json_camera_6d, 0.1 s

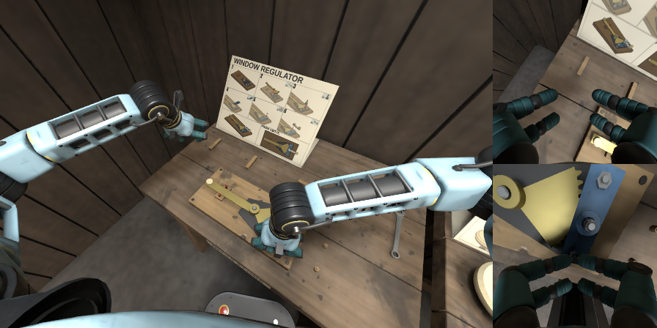R 76 213 495, 0 63 78, 97 18 -15, 6, tips 19 -11 109, 19 11 109, -19 11 109, -19 -12 109. L -179 -94 625, 12 18 98, 99 3 -13, 40, tips 19 28 112, 19 -28 112, -19 -28 112, -19 28 112. Base. Camera 1369, 0 -63 -77
{"right": {"position": [0.076, 0.213, 0.495], "rotation": [0.231, -0.757, 0.611, 0.973, 0.179, -0.147], "gripper": 0.006, "thumb": [0.019, -0.011, 0.109], "index": [0.019, 0.011, 0.109], "middle": [-0.019, 0.011, 0.109], "ring": [-0.019, -0.012, 0.109]}, "left": {"position": [-0.179, -0.094, 0.625], "rotation": [0.053, -0.983, 0.174, 0.991, 0.031, -0.129], "gripper": 0.040, "thumb": [0.019, 0.028, 0.112], "index": [0.019, -0.028, 0.112], "middle": [-0.019, -0.028, 0.112], "ring": [-0.019, 0.028, 0.112]}, "base": [0.000, 0.000, 0.000]}

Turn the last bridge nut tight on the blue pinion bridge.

{"right": {"position": [0.087, 0.213, 0.496], "rotation": [-0.361, -0.725, 0.586, 0.933, -0.280, 0.228], "gripper": 0.006, "thumb": [0.019, -0.011, 0.109], "index": [0.019, 0.010, 0.110], "middle": [-0.019, 0.011, 0.109], "ring": [-0.019, -0.012, 0.109]}, "left": {"position": [-0.178, -0.094, 0.625], "rotation": [0.054, -0.983, 0.175, 0.991, 0.031, -0.129], "gripper": 0.040, "thumb": [0.019, 0.029, 0.112], "index": [0.019, -0.028, 0.113], "middle": [-0.019, -0.029, 0.113], "ring": [-0.019, 0.029, 0.112]}, "base": [0.000, 0.000, 0.001]}
